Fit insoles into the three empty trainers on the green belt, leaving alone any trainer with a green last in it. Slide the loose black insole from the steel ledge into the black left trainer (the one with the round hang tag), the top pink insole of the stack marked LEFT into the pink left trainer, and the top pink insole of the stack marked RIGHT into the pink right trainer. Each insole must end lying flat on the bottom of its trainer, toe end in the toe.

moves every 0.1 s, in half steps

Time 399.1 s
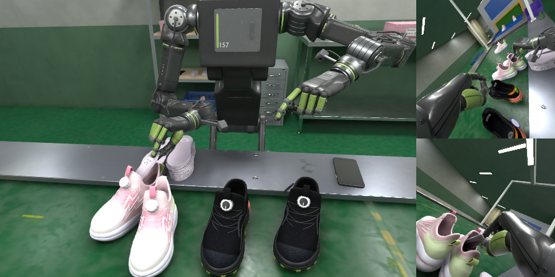C527 R458595414448565444456424452000t515537624i517552626m506545563r490543556l478542551e450596516 L551570405470594484584534543000t533422595i529390622m505460564r490462559l478462554e641543473

R495500508
R493500507498500501500
hold
hold
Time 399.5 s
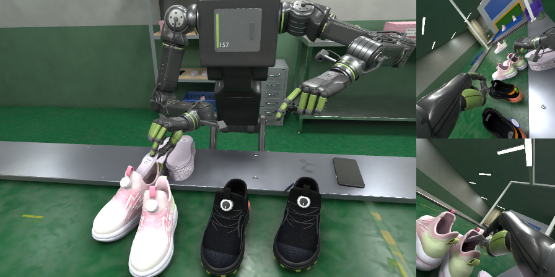C527 R457596415448564443457423453000t515537624i517553625m506544566r490542558l479541553e449596517 L551570405470594484584534543000t533422595i529390622m505460564r490462559l478462554e641543473

R497498502
hold
hold
hold
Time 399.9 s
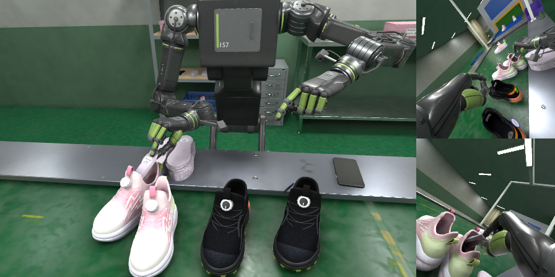C527 R457596415448564443457423453000t515537624i517553625m506544566r490542558l479541553e449596517 L551570405470594484584534543000t533422595i529390622m505460564r490462559l478462554e640543473

hold
R497500502
hold
hold
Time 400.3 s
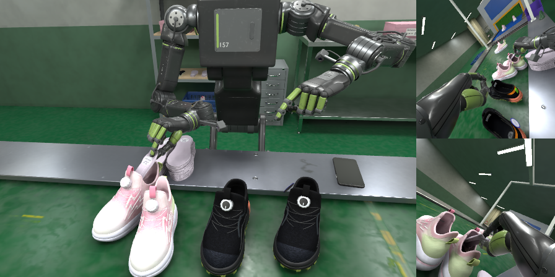C527 R457596415448564443457423453000t515537624i517553625m506544566r490542558l479541553e449596518 L551570405470594484584534543000t533422595i529390622m505460564r490462559l478462554e640543473

hold
R497498499502500499500
R495496496503500498500
R492494495502498496500t501507498i501494499m500500501r500500501l500500501
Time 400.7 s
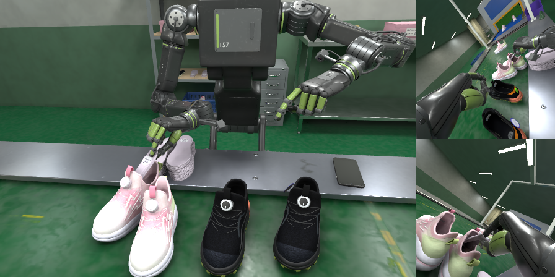C527 R457595414449565444457424452000t515537624i517553625m506544566r490542559l479541553e449596517 L551570405470594484584534543000t533422595i529390622m505460564r490462559l478462554e640543473

R492496495502498496500t501508497i501493498r500501500
R492498495503498498500t501509497i501492497m500500499r500501499l500500499
R492498495505498497500t501511497i501491497m500500498r500501498l500501498
R492498495t501512496i501491497m500500497r500500498
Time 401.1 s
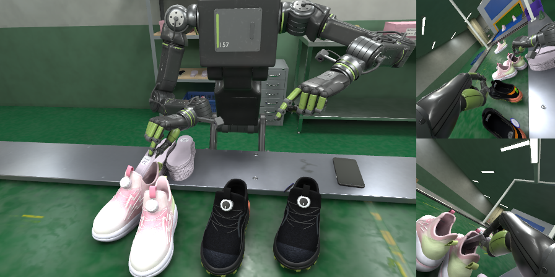C527 R456594414451567445456426449000t515537624i517552626m506544565r490543558l478541552e448596516 L551570405470594484584534543000t533422595i529390622m505460564r490462559l478462554e640543473

R492498495502500496500t502513496i502490497m500501498r500500498
R491500494502500496500t502512496l500500499
R491504494503498498500i502489496
R492506495
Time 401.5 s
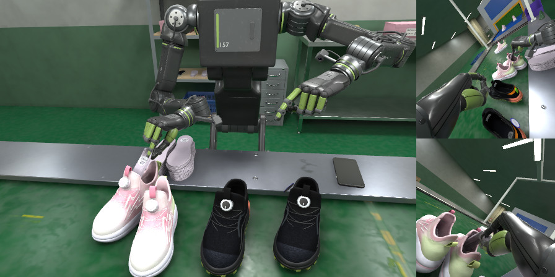C527 R455594412453569445455428448000t515536624i517551626m506545563r490543556l478541551e448595516 L551570405470594484584534543000t533422595i529390622m505460564r490462559l478462554e640543473

R493504497502498499500
R492504495
R492506495502498499500
hold
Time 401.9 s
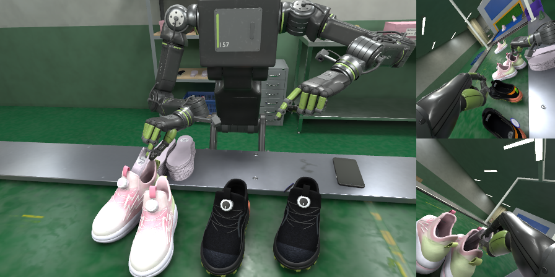C527 R455595412453569445455428447000t515536624i517552626m506545563r490543556l478541551e447595515 L551570405470594484584534543000t533422595i529390622m505460564r490462559l478462554e640543473

hold
R496506500
R498504504500500500500
R502502506
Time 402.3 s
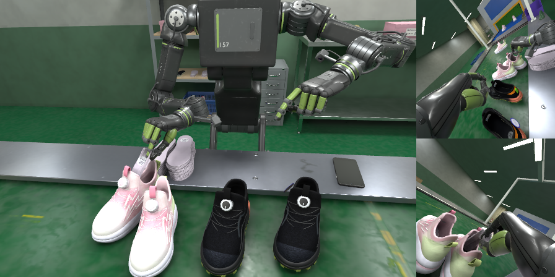C527 R455594412454569444456427447000t515536624i517552626m506545563r490543556l478541551e447595516 L551570405470594484584534543000t533422595i529390622m505460564r490462559l478462554e640543473

R502502506499500503500
R502500506t502513496i501491497m500500499
R503500508498500501500
R503502508497500502500
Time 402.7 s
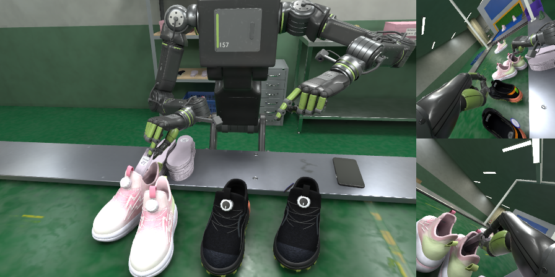C527 R456595413452567443457426448000t515537624i517552626m506545562r490543556l478541551e447595517 L551570405470594484584534543000t533422595i529390622m505460564r490462559l478462554e640543473

R503504508495500503500
R504504510495500503500t502509497i501494498
R504504510496500505500t502506498i501496499m500500502r500500501l501500501
R505504508494500506500m500499503r500500502
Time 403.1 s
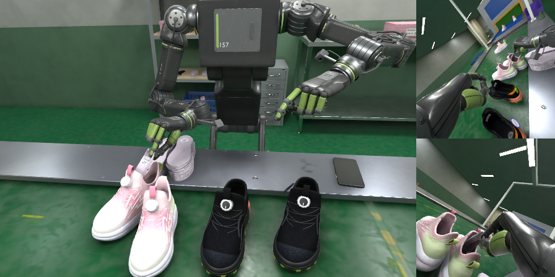C527 R456596414450563441460423451000t515536624i517552626m506545563r490543557l478541551e447596518 L551570405470594484584534543000t533422595i529390622m505460564r490462559l478462554e641543473

R505504508493500504500m500499503l501499502
R504506510495500503500t501507498m500499502r500499502
R504506510495500503500
hold
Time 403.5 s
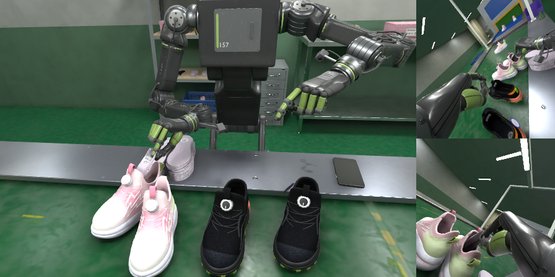C527 R457597416448559438462420455000t516536624i517552626m506544566r490542559l479540553e447596520 L551570405470594484584534543000t533422595i529390622m505460564r490462559l478462554e641543473

hold
hold
R493492497507502496500t501511497i501492497m500500501l500500501
R489484490512502490500t502515495i502487495m500500499r500501499l500501500
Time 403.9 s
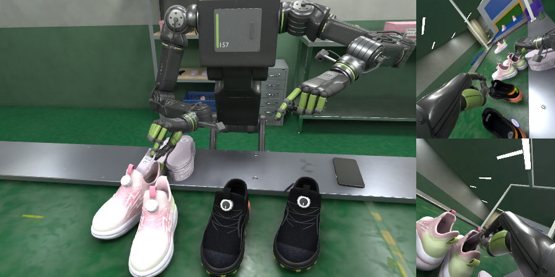C527 R457596415449562441460422452000t515537624i517552626m506544566r490542559l478540554e447596519 L551570405470594484584534543000t533422595i529390622m505460564r490462559l478462554e641543473

R488480489515502486500m500501498r500501498l500501499
R489480493513502487500t501510496i501490496
R492488495507500493500t500503499i500497499m500500501r500499500l500499500
Rt500498500i500502500r500499501l500499501
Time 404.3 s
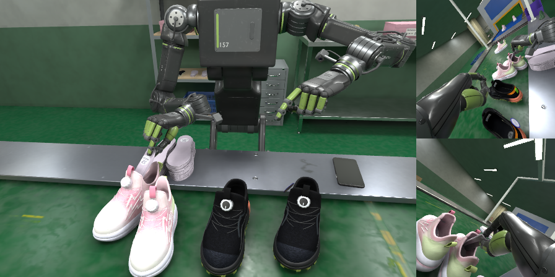C527 R456593413454570446454429447000t515537624i517552626m506544565r490542558l478541553e448596516 L551570405470594484584534543000t533422595i529390622m505460564r490462559l478462554e641543473

R497498502t500496500i500504500
Rt501495500i500505500r500500501e492498495
Rt500487500i498517500m500499504r500499504l500500502
Rt500492501i498513500m500499505r500499504l500500503
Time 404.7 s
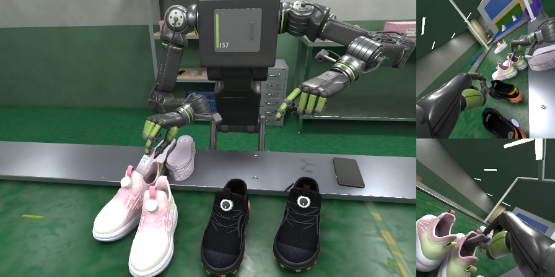C527 R455593413453570446454429447011t515528624i516563626m506543568r490541561l478540554e447595516 L551570405470594484584534543000t533422595i529390622m505460564r490462559l478462554e640543473

Rt500496500m500500505r500499504
Ri500501500m500500504r500500504l500500503
Rr500500502
R499498503i500499500m500500502r500500502l501499503
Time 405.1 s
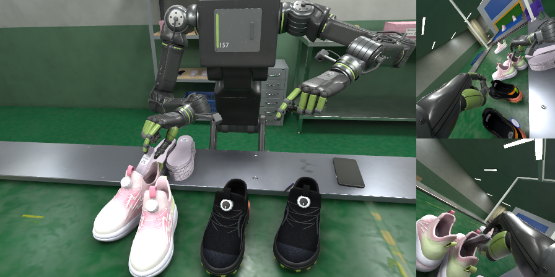C527 R455593413453570446454429447014t515527624i515568626m506543573r490540565l478540558e447595516 L551570405470594484584534543000t533422595i529390622m505460564r490462559l478462554e640543473

R505490511502500499500
R511482517503500498500
R514478519503500498500m500500501
R514478522503500498500
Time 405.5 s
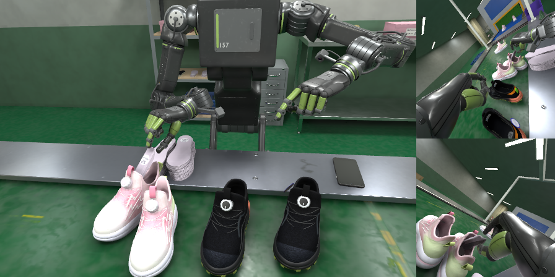C527 R458590416454572447454430446014t515526624i515567626m506543574r490540566l479539559e449596516 L551570405470594484584534543000t533422595i529390622m505460564r490462559l478462554e641543473

R514478522504500495500
R512480519
R506488510
R502496506
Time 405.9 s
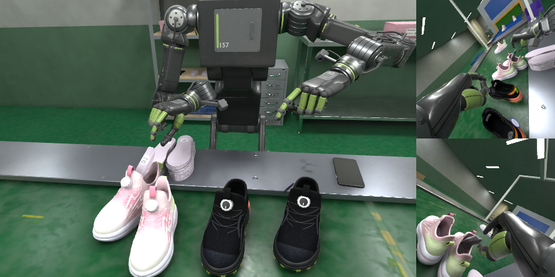C527 R460587419456573449452432444014t515526624i515567626m507543574r490540566l479539559e451596517 L551570405470594484584534543000t533422595i529390622m505460564r490462559l478462554e641543473

hold
hold
R498494504508486502500t500494500i500506499
R498490504515472502500t500487500i500513499
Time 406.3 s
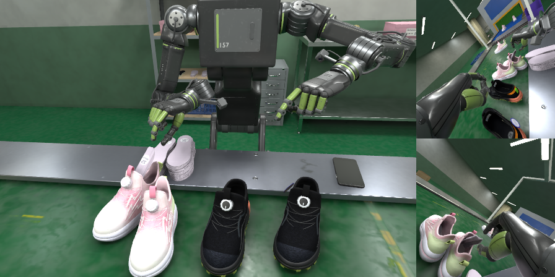C527 R461587420459575449457434438018t515524624i515570625m507543574r490540566l479539559e449596517 L551570405470594484584534543000t533422595i529390622m505460564r490462559l478462554e640543473

R496490505518466503500i500512500
R497492507518466503500e441478504
R497490507517466501500e439474501
R498490504517466501500e442472499
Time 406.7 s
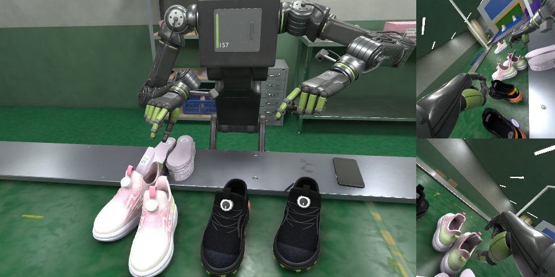C527 R461585421470581450476443421033t515514624i515580625m506543574r490540566l479539559e437592518 L551570405470594484584534543000t533422595i529390622m505460564r490462559l478462554e640543473

R498490504518466503500e443468496
R499490506518466503500e442464494
R499490506517466501500
R499492506517468501500
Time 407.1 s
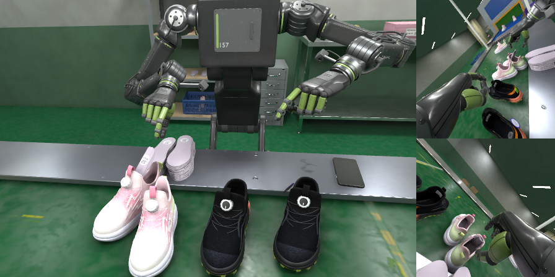C527 R461584421480587455499454411033t515514624i515580625m506543574r490540566l479539559e424584518 L551570405470594484584534543000t533422595i529390622m505460564r490462559l478462554e640543473

R498490504518468503500
R499492503520466502500
R496496500520466502500
R492500495517466501500
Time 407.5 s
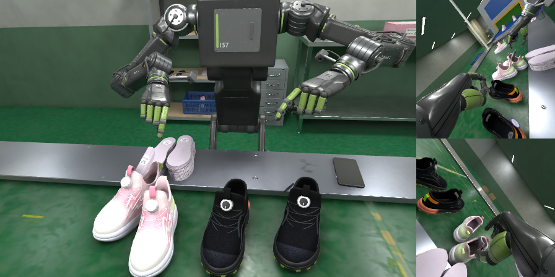C527 R461583422488593464524468408033t515513624i515580625m506543574r490540566l479539559e414575515 L551570405470594484584534543000t533422595i529390622m505460564r490462559l478462554e641543473

R493502493517466501500
R494504494518466503500
R494504494517466501500
R493502493519466500500
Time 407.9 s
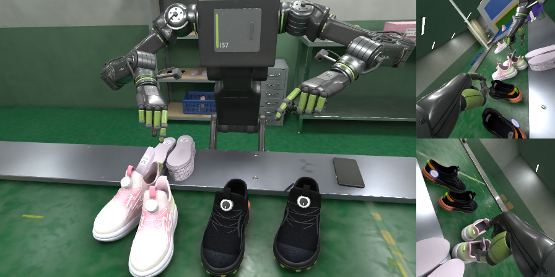C527 R460584420494597475547480414033t515513624i515580625m506543574r490540566l479539559e407566512 L550570405470594484584534543000t533422595i529390622m505460564r490462559l478462554e641543473

R493502493520468502500
R494502494518466503500
R494504494517466501500
R496502493517466501500
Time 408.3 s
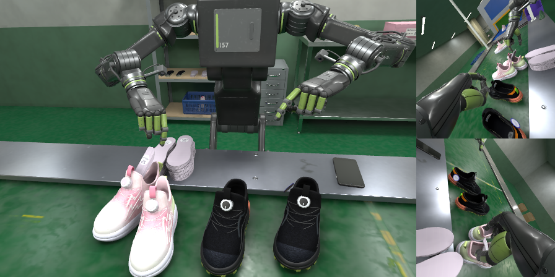C527 R458585418497599487568493427033t515513624i515580625m506543574r490540566l479539559e406560505 L550570405470594484584534543000t533422595i529390622m505460564r490462559l478462554e641543473

R496502493518466503500
R493504493517470504500
R489520486510482501500
R482534478
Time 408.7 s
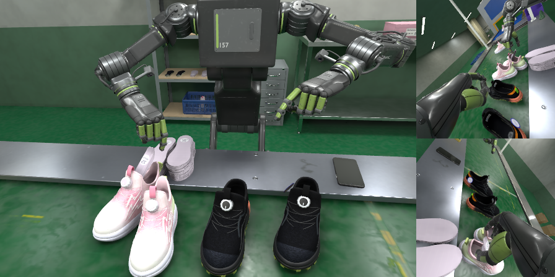C527 R456589416498600497580500440033t515513624i515580625m506543574r490540566l479539559e409559497 L551570405470594484584534543000t533422595i529390622m505460564r490462559l478462554e641543473

R480540475500498500500
R479538478
R486532485
R493528493
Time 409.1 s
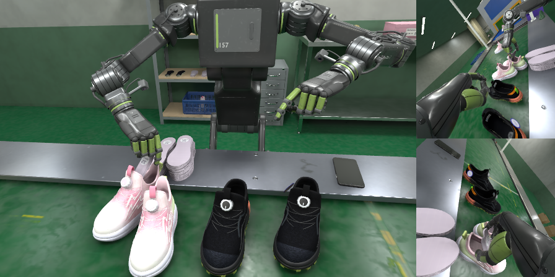C527 R453597411498600497580500441033t515513624i515580625m506543574r490540566l479539559e412561496 L550570405470594484584534543000t533422595i529390622m505460564r490462559l478462554e641543473

R495526496
R495524496
R495524496
R495522496
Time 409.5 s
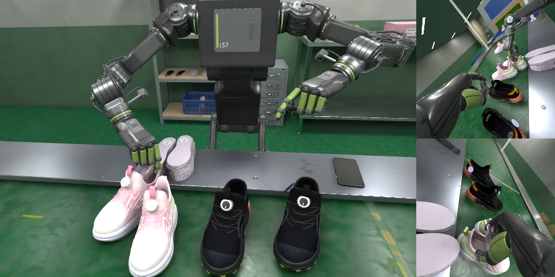C527 R452603410497600497580500440033t515513624i515580625m506543574r490540566l479539559e413563496 L550570405470594484584534543000t533422595i529390622m505460564r490462559l478462554e641543473

R497514499
hold
hold
hold
hold
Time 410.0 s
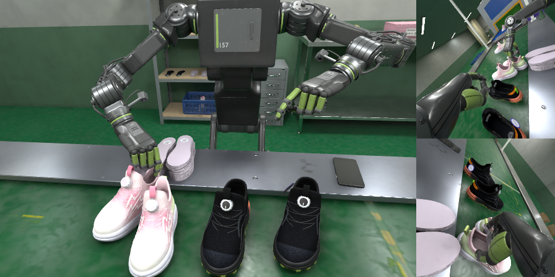C527 R452604409497600496580500440033t515513624i515580625m506543574r490540566l479539559e413564496 L550570405470594484584534543000t533422595i529390622m505460564r490462559l478462554e641543473

hold
R501496502
hold
hold
hold
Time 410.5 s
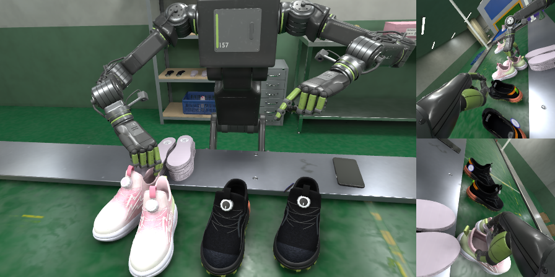C527 R452604409497600496580500440033t515513624i515580625m506543574r490540566l479539559e413563496 L550570405470594484584534543000t533422595i529390622m505460564r490462559l478462554e641543473

R500492500503500498500
R499486498507500496500
R501484497507500496500
R502484499507500496500
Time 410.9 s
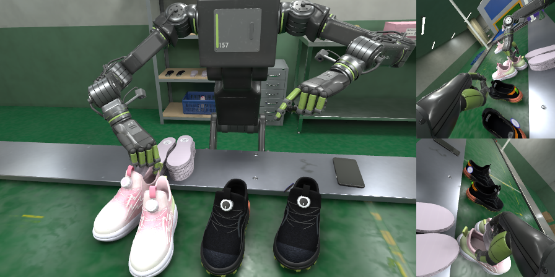C527 R452602409500600500580500440033t515513624i515580625m506543574r490540566l479539559e414562494 L550570405470594484584534543000t533422595i529390622m505460564r490462559l478462554e641543473

hold
R499494503501500497500
R499498503
hold
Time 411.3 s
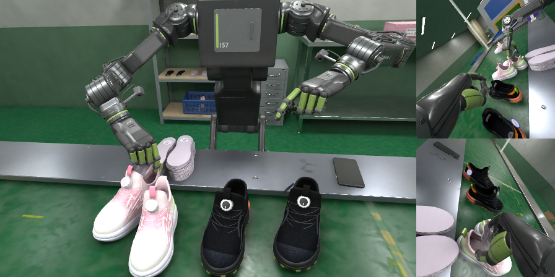C527 R452601409502600502580500440033t515513624i515580625m506543574r490540566l479539559e414562493 L550570405470594484584534543000t533422595i529390622m505460564r490462559l478462554e641543473

hold
R499504498
R498508497502500499500
R495510496
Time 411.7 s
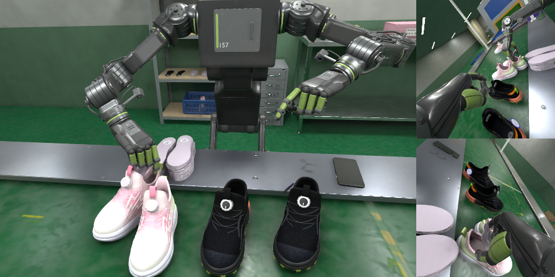C527 R452602408502600503580500440033t515513624i515580625m506543574r490540566l479539559e415562492 L550570405470594484584534543000t533422595i529390622m505460564r490462559l478462554e641543473

R495510496502500499500
hold
hold
hold
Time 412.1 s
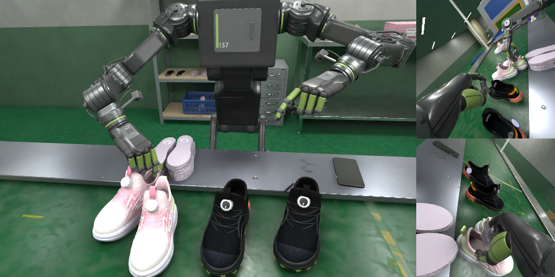C527 R451604408503600504580500440033t515513624i515580625m506543574r490540566l479539559e416563492 L550570405470594484584534543000t533422595i529390622m505460564r490462559l478462554e641543473

Rt500513500i500488500
hold
Rt500512500i500488500
Rt499510500i500489500
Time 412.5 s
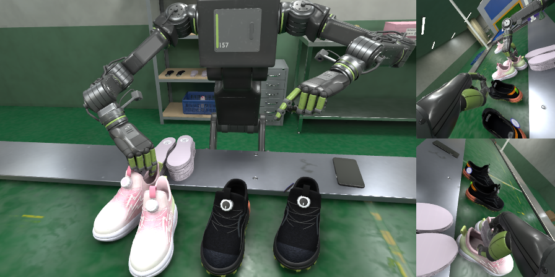C527 R451604408503600504580500440015t516526624i515568626m507543574r490540566l479539559e416563492 L550570405470594484584534543000t533422595i529390622m505460564r490462559l478462554e641543473

Rt500497500i500494500
hold
Rt501507498i501493497m500500499r500500499l500500499
Rt501515496i502487495m500500497r500500497l501500497
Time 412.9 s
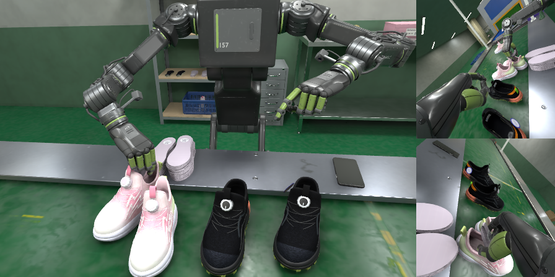C527 R451604408503600504580500440010t516527624i516560624m507543574r490540565l479539559e416563492 L551570405470594484584534543000t533422595i529390622m505460564r490462559l478462554e641543473

hold
Rt500511497i501491497m500500497r500500497
R501498502t500510497i501492497m500500497r500500497l500500498
Rt500512497i502491497m500500497l500500498
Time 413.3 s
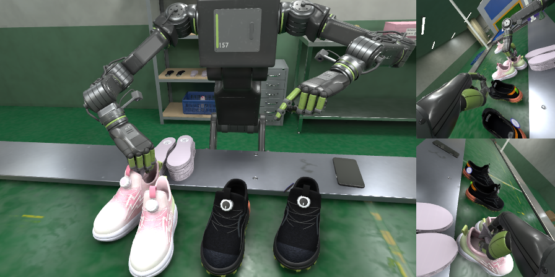C527 R451604408502600503580500440000t517535622i517553622m507543570r491540561l479539556e416563492 L550570405470594484584534543000t533422595i529390622m505460564r490462559l478462554e641543473

Rt500512496m500500497r500500497l500500498
R499498503t500513496i501490497m500500497r500500497l501501498
R500500504i501491497m500500497l501501498
R504502507498500501500t500510497i501493498m500500497r499501498l500501498
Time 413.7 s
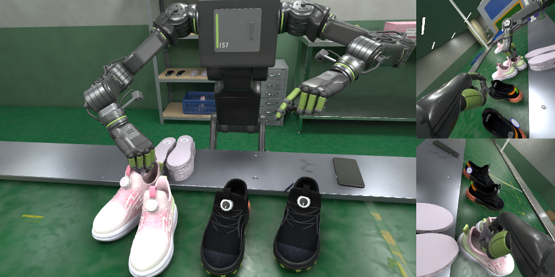C527 R451604408502600503580500440000t517537622i517550622m507543566r491540558l479540553e416563492 L551570405470594484584534543000t533422595i529390622m505460564r490462559l478462554e641543473

R505504508497500502500t500509498i501495499m500500497l500501498
R506504510497500502500t500507498i501497499m500501498r499501498
R506504510t500506499i500498500m500501498r500501499l500501499
R506506510498500501500t500504499i500499500m500501499l500501499
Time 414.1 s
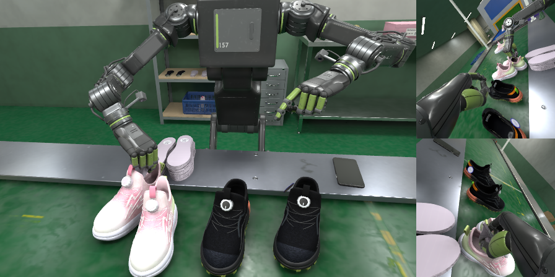C527 R453605409501600501580500440000t516537623i517551623m507544563r490541557l478542552e415564493 L550570405470594484584534543000t533422595i529390622m505460564r490462559l478462554e641543473

R499496503t500503500i499501501r500502499
Rt500503500i500498500
hold
Ri501496499
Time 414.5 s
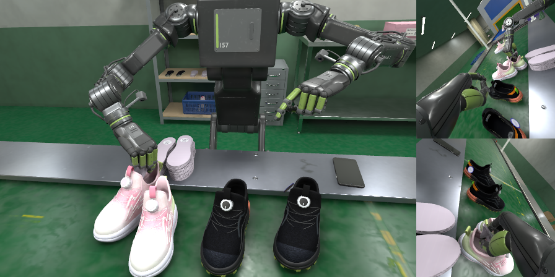C527 R452604409500600501580500440000t516539623i517552624m507545563r490543556l478542551e415563494 L550570405470594484584534543000t533422595i529390622m505460564r490462559l478462554e641543473

R498498501t500504499
Ri501496499
R501496502t499500500i499500500m500500501r500500501l501499501
R502494503503502498500m500500503r500499503l501499502
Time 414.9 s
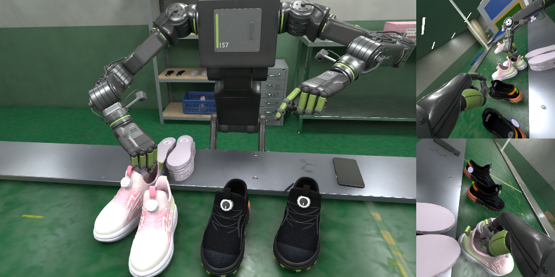C527 R452604409501600501580500440000t516538623i517552624m507545563r490543556l478542551e415563494 L550570405470594484584534543000t533422595i529390622m505460564r490462559l478462554e641543473

Ri500499500m500500501r500500501l500499501
Rt501501500i501499500m500500499r500500499l500501499
Rt501499500i501502500l500501499
Rt501497500i500504500l500501499
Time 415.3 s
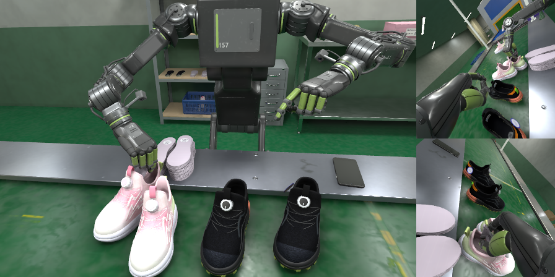C527 R453604409501600503580500440000t516537624i518553624m507545563r490542556l478542551e415563493 L550570405470594484584534543000t533422595i529390622m505460564r490462559l478462554e641543473

Rt500489500i499513500m500500502r500499502l500499501
Rt499476500i498526500m500498504r500497503l500498504
Rt499475500i498527500m500499507r500498506l501497505
Rt499487500i499514500m499500506l500499504
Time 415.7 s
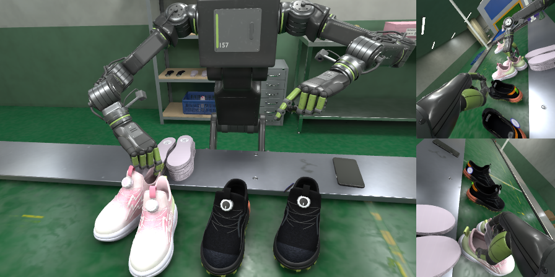C527 R453604409501600503580500440033t516514624i515579625m507543569r490540561l478539556e415563493 L550570405470594484584534543000t533422595i529390622m505460564r490462559l478462554e641543473

Rt499499500i499502500m499500506r500500503l500500503
Ri500497501m500500504r500500502l500500502
R500494500m500500503r500500502
R498486501r500500502l501500501
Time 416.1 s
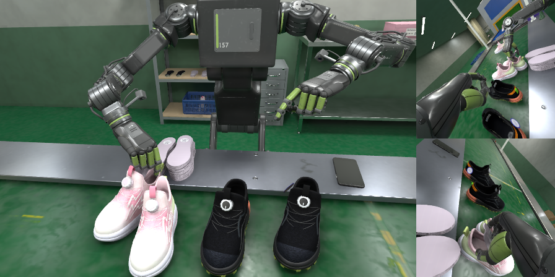C527 R453603409501600503580500440030t515516624i515578625m506543574r490540564l478539558e415563493 L550570405470594484584534543000t533422595i529390622m505460564r490462559l478462554e641543473

R498482501i500499500r500500502l501500501
R497480499r500500502
R497478499l500500501
R497478499
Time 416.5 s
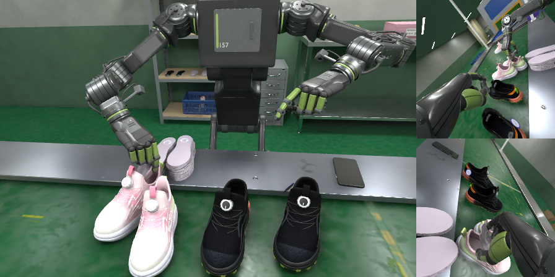C527 R452600409501600503580500440030t515516624i515577625m506544574r490540566l479539559e414562492 L550570405470594484584534543000t533422595i529390622m505460564r490462559l478462554e641543473

R498484501
hold
hold
hold
R499492498492500505500t500504500i500495500
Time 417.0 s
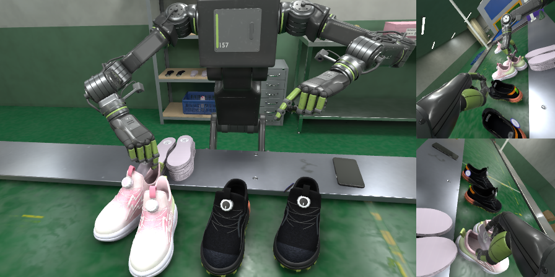C527 R452598409501600503580500440030t515516624i515577625m506544574r490540566l478540559e414561492 L550570405470594484584534543000t533422595i529390622m505460564r490462559l478462554e641543473

R498486497483500511500
R497486495481500514500t500504500i500495500
R497488495481502514500t500504500i500495500
R497488495481502514500
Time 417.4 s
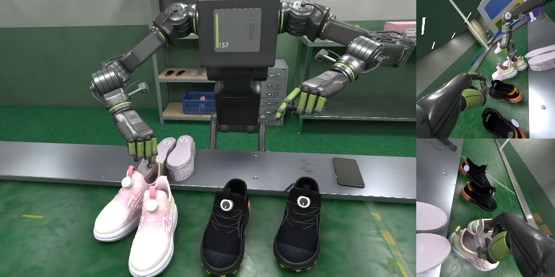C527 R451596407492599489579500439022t515520624i515572625m506544574r490540566l478540559e412561495 L550570405470594484584534543000t533422595i529390622m505460564r490462559l478462554e641543473

R498486497482500513500t500503500i500495500
R499490498489500509500t500503500i500495500
R500496500493500504500t500503500i500495500
R498504501492500505500t500504500i500495500
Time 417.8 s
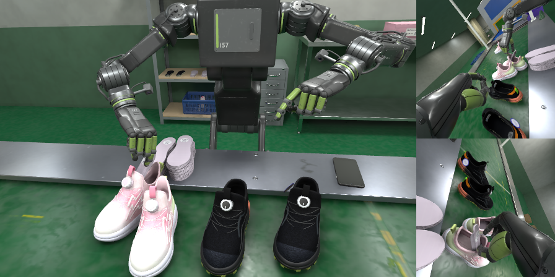C527 R450594405485597480579500439016t515524624i516566625m506544574r490540566l478540559e411561497 L551570405470594484584534543000t533422595i529390622m505460564r490462559l478462554e641543473

R498510501486500511500t500504500i500495500
R500510500482500513500t500504500i500495500
R500510500482500513500t500504500i500495500
R498506501489500509500t500504500i500495500
